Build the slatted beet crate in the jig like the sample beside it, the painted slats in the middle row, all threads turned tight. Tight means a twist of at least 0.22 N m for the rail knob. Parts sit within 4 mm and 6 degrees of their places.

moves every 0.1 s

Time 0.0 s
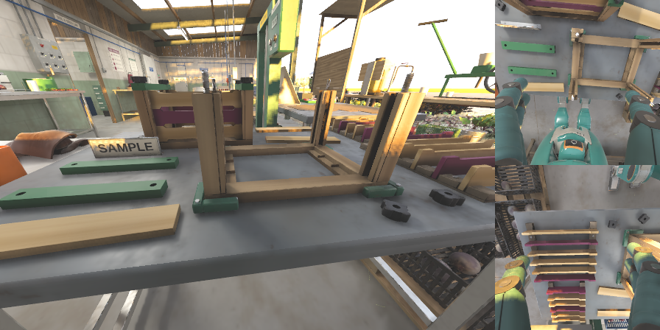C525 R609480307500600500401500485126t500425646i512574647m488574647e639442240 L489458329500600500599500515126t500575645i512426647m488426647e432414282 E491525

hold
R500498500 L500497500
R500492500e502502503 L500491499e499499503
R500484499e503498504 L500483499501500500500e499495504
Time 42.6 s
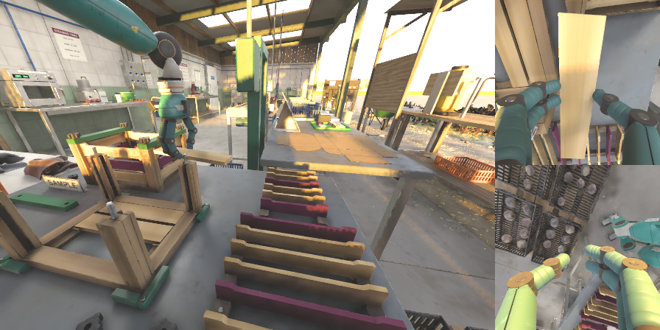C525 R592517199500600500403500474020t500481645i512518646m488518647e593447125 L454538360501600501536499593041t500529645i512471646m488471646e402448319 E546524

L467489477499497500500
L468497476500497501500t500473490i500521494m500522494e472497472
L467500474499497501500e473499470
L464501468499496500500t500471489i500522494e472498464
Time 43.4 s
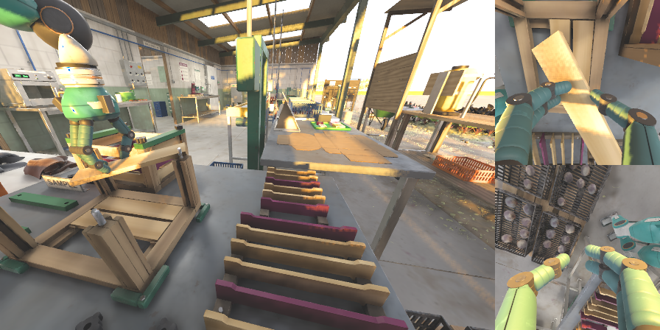C525 R592517199500600500403500474020t500481645i512518646m488518647e593447125 L426536332501600501523499597028t500524644i512490641m488467648e378444287 E546524

L484504464499501501500t500474490i500511497m500527491e491494469
L485514462499501501500t500481493i500494504m500528491e499484477
L484524462499500501500t500490497i500494504m500524493e507475487
L487535471t500500502i500492504m500512497e513478512
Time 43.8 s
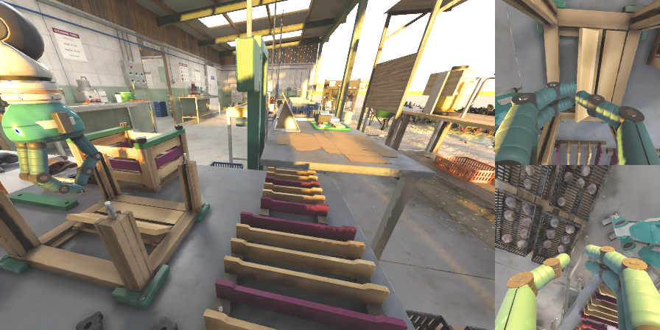C525 R592516199500600500403500474020t500481645i512518646m488518647e593447126 L419543316500600500522500598000t500505637i512490642m488490641e376437277 E546524

L492545482500499500500t500520508i500485505m500487505
L497543492
L499525498m500489503
hold
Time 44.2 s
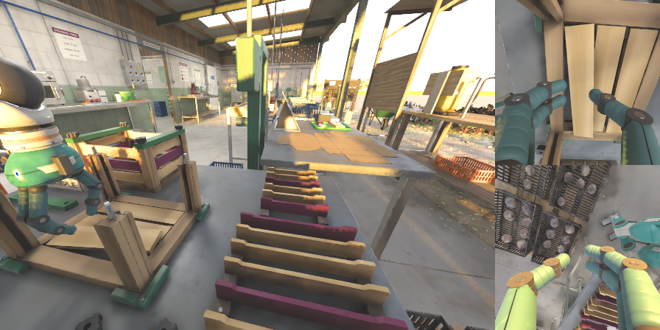C525 R592516199500600500403500474020t500481645i512518646m488518647e594447125 L418557312500600500521500598031t500525645i512477647m488476646e381438289 E546524

Li500498500
L500500500t500502500i500497500m500498500
L507503499502499499500t500510500i500489500m500490500
L515506499504497498500t500512500i500488500m500488500
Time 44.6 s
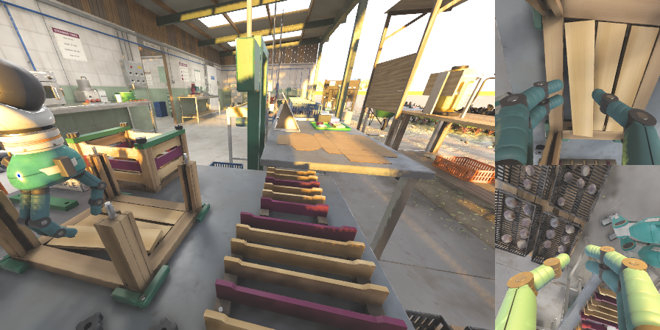C525 R592517199500600500403500474020t500481645i512518646m488518647e594447125 L420558312501600503520497598043t500531645i512470647m488471647e381438290 E546524

L522508498506496498500i500490500m500490500e505508517
L525509497506496497500e507510521
L523509497505496497500e505513517
L519508499505496497500e501516511
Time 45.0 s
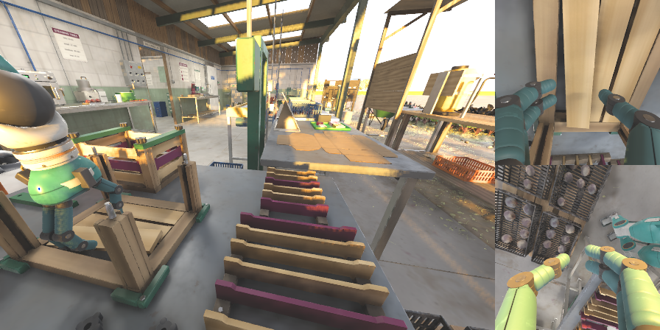C525 R592517199500600500403500474020t500481645i512518646m488518647e593447125 L429562311504599510514490598057t500538645i512464647m488464647e383443297 E546524

L516508499505496498500e496520505
L512509500504497499500e503515512
L508513501502499499500t500498500i500502500m500502500e516506525
L505515502t500490500i500510500m500510500e521502529
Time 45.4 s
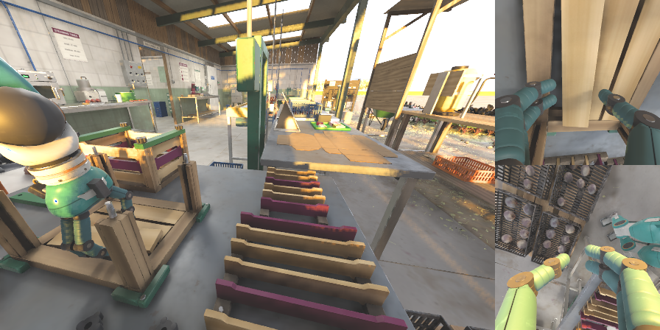C525 R592516199500600500403500474020t500481645i512518646m488518647e594447126 L434566312506599516510483598057t500538645i512463647m488464647e386449304 E546524

L502516502t500495500i500504500m500504500e521503527
L501511501t500499500i500501500m500501500
L500504500t500499500i500505500m500505500
Lt500499500m500505500
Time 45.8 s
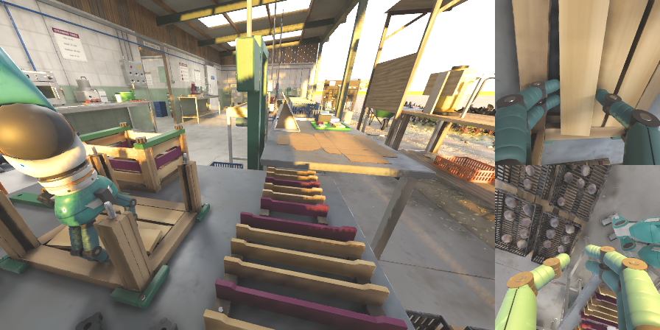C525 R592516199500600500403500474020t500481645i512518646m488518647e593447125 L435571312506599516510484598045t500533645i512470647m488470647e392450312 E546524

Lt500499500m500505500
Lt500491499i500505499m500505499
Lt500478494i500514496m500514496
Lt500467487i500523492m500523492
L499498499499501501500t500467486i500525491m500525491
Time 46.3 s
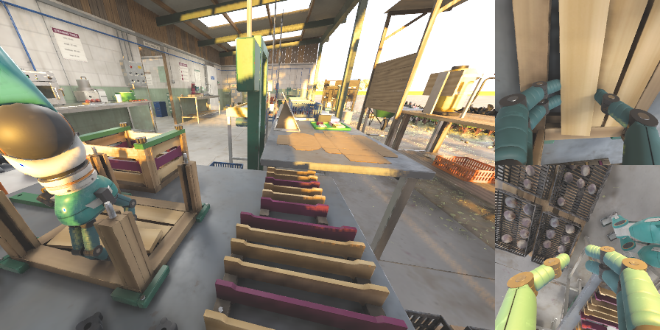C525 R592517199500600500403500474020t500481645i512518646m488518647e593447125 L435571312506599516510484598041t500530645i512472647m488472647e392450311 E546524

L499495498497502502500i500526491m500526491
L499495496494504502500
L499498495493505503500t500469487e500496500
L499500495492506504500e506498506
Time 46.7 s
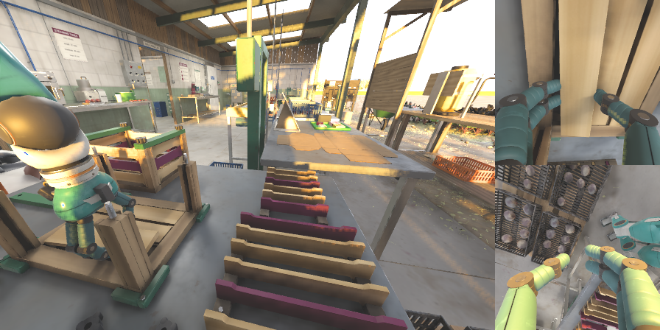C525 R592517199500600500403500474020t500481645i512518646m488518647e594447125 L434569310504600508516491598040t500529645i512472647m488472646e391449310 E546524

L499500495492506504500e506498506
L500499497495504502500e505499504
L499500498
hold
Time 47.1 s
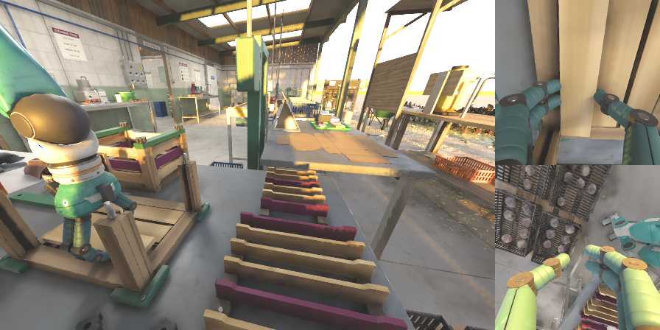C525 R592516199500600500403500474020t500481645i512518646m488518647e593447125 L434569309500600500522500598040t500529645i512472647m488472646e393448311 E546524

hold
hold
L500503499499500501500
L500506498498500502500t500476492i500520494m500519494
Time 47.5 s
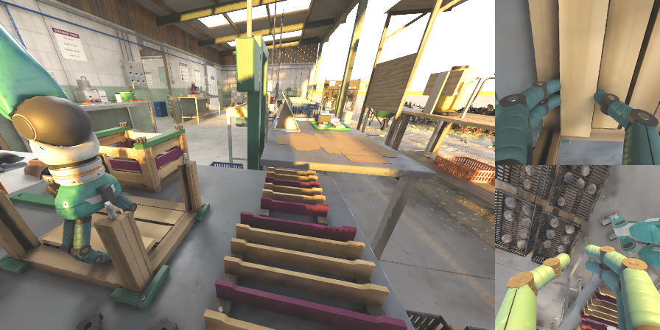C525 R592517199500600500403500474020t500481645i512518646m488518647e594447125 L434570308499600499522501598041t500529645i512472647m488472646e393448312 E546524

L500505499499500502500t500492498i500507499m500507499
Lt500501500i500499500m500499500
Lt500502500i500498500m500498500
Lt500502500i500496500m500496500
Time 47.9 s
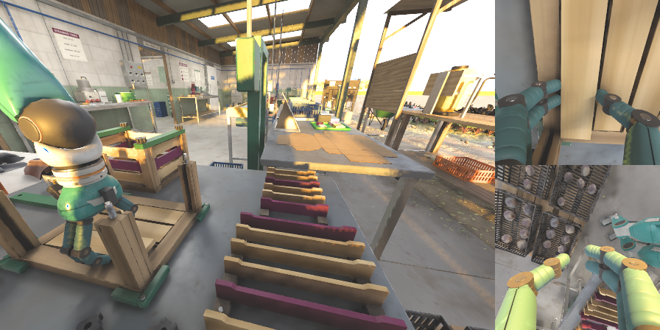C525 R592517199500600500403500474020t500481645i512518646m488518647e593447125 L434570308498600499522501598045t500532645i512471647m488470646e394449314 E546524

Lt500503500i500495500m500495500
Lt500506500i500492500m500492500
Lt500508500i500491500m500492500
Lt500508500i500492500m500493500
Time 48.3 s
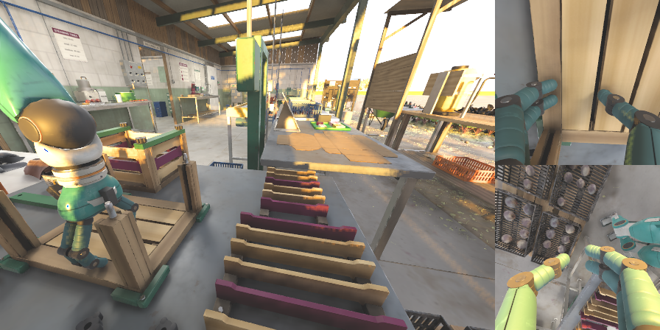C525 R592517199500600500403500474020t500481645i512518646m488518647e593447125 L434570308498600499522501598056t500537645i512464646m488464646e394449314 E546524

Lt500506501m500494501
Lm500496501
hold
Li500502501
Lt500501501i500503500m500498501
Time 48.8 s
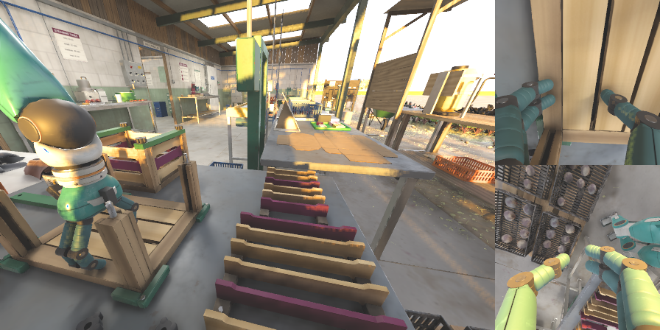C525 R592517199500600500403500474020t500481645i512518646m488518647e593447125 L434570308498600499522501598062t500541645i512460646m488462646e394449314 E546524

Lm500499501
Lt500500501i500503500
Lt500499500
Li500501500m500500501
Lt500498500
Lm500501500
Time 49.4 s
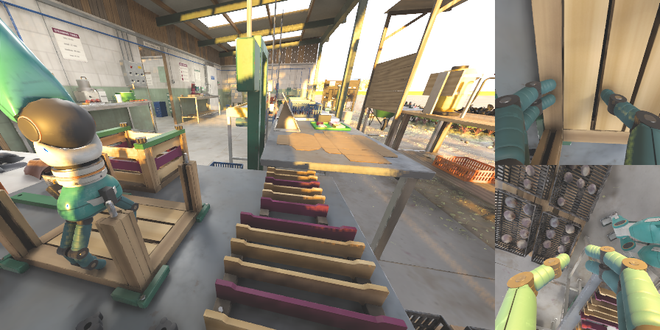C525 R592517199500600500403500474020t500481645i512518646m488518647e593447125 L434570308498600499522502598061t500541646i512464647m488462647e394449314 E546524

hold
Lt500497500
hold
Lt500497499m500502500
Lt500496499
Lm500503500
L500500501t500495500i500504500m500505500
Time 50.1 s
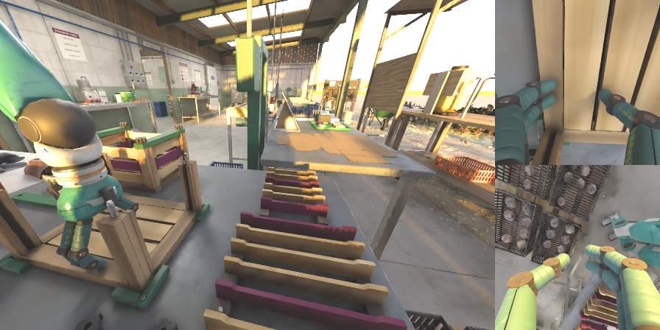C525 R592517199500600500403500474020t500481645i512518646m488518647e593447125 L434570308498600499522502598057t500537645i512464646m488463646e394449314 E546524

L503492507t500488500i500512500m500512500
L507483515t500488500i500512500m500512500
L512480524t500488500i500512500m500512500
L518483528t500499500i500501500m500501500
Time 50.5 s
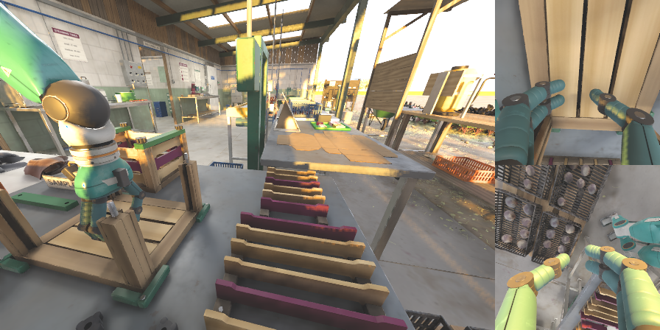C525 R592516199500600500403500474020t500481645i512518646m488518647e594447125 L438564316498600499522501598030t500524645i512477647m488476647e392447311 E546524

L530488518t500492498i500507498m500507498
L540492504t500497500i500503500m500503500
L545495495i500504500m500504500
L545496491t500499501i500503501m500503501
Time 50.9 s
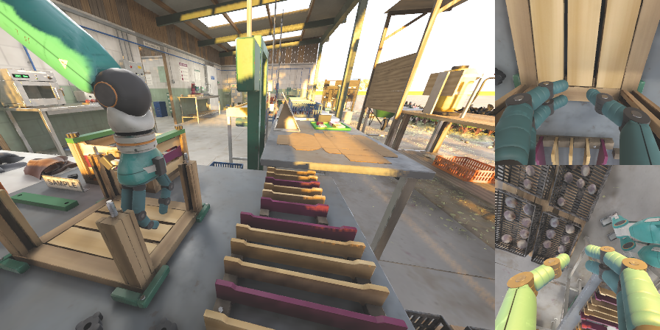C525 R592516199500600500403500474020t500481645i512518646m488518647e593447125 L456560317498600499522501598024t500521645i512480646m488479646e400450319 E546524

L545497490t500491497i500507498m500507498
L545497491t500499500i500501500m500502500
L545497491t500493498i500505498m500505498
L545497490t500503502i500498501m500498501
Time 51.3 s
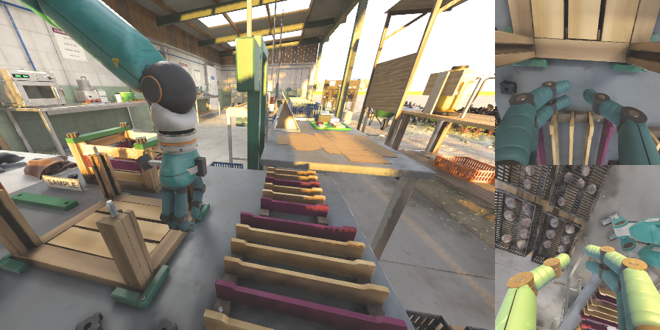C525 R592516199500600500403500474020t500481645i512518646m488518647e593447125 L476559313498600499522501598014t500515644i512485645m488484645e417455330 E546524

L545497487499500500500
L544497484
L540498478499500500500e546508511
L535498473498500500500t500501500e545507507
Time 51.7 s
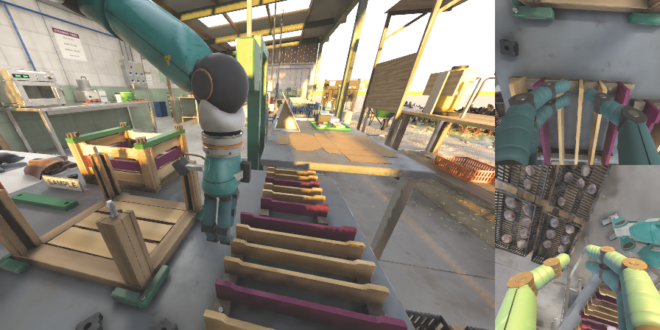C525 R592516199500600500403500474020t500481645i512518646m488518647e594447125 L494558304498600498522503598019t500518646i512482646m488482646e437460336 E546524

L528498472e536507505
L522499473498500500500e532508502
L524499468497500500500e536509500
L529499462497500500500e544511498
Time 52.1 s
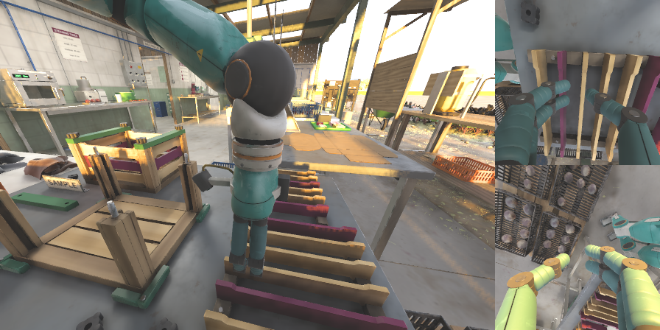C525 R592517199500600500403500474020t500481645i512518646m488518647e594447125 L505557290498600494521506597020t500519645i512482646m488482646e453464337 E546524

L531499459497499500500e548512495
L530499460497499500500e547512492
L526498465498500499500e540509490
L520499472498500499500
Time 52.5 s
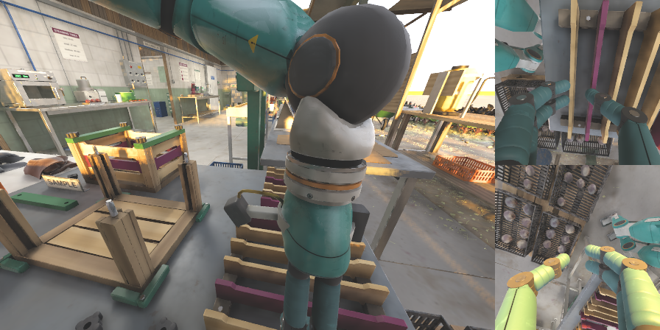C525 R592516199500600500403500474020t500481645i512518646m488518647e593447125 L517556274498600491521510597020t500519645i512482646m488482646e473468333 E546524

L512500484
L504501495499500500500
hold
hold
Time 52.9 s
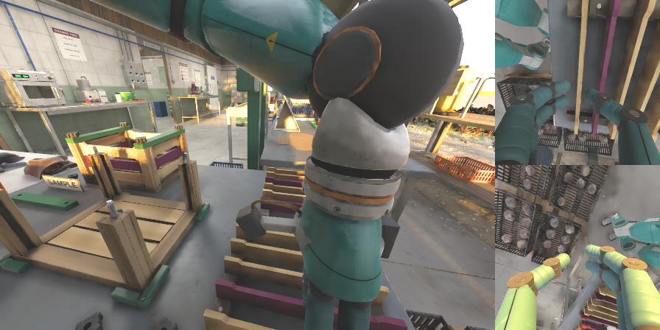C525 R592516199500600500403500474020t500481645i512518646m488518647e594447125 L519557271498599489521511597020t500519645i512482646m488482646e478470332 E546524

hold
L499508500
L498517500500501500500
L498521500
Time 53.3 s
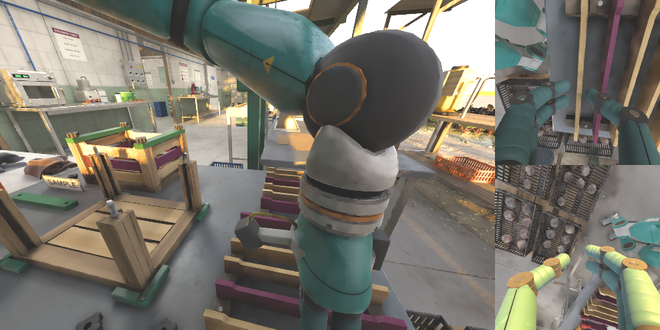C525 R592516199500600500403500474020t500481645i512518646m488518647e593447125 L519561271498599489521511597020t500519645i512482646m488482646e478472331 E546524

L499520500t500496500i500504500m500504500
L500518500t500495500
L500516500t500495500i500504500m500505500
L500510500t500495500i500505500m500505500
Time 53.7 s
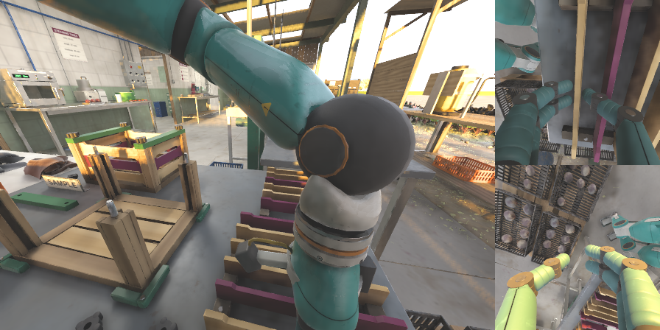C525 R592516199500600500403500474020t500481645i512518646m488518647e593447125 L519569271498599489522511597011t500514645i512486646m488486646e478478331 E546524

Lt500495500m500504500
Lt500495500i500505500m500505500
Lt500499500i500505500m500505500
Lt500494497i500504498m500504498
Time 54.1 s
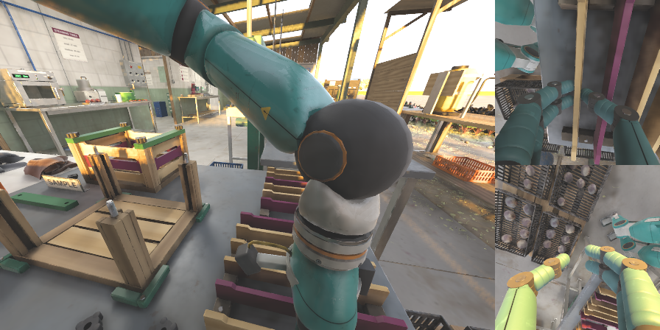C525 R592516199500600500403500474020t500481645i512518646m488518647e593447125 L519569271498599489522511597005t500512646i512490647m488490647e478479331 E546524

Lt500482491i500513494m500512494
Lt500471482i500520489m500520489
Lt500470481i500523488m500522488
Lm500523488
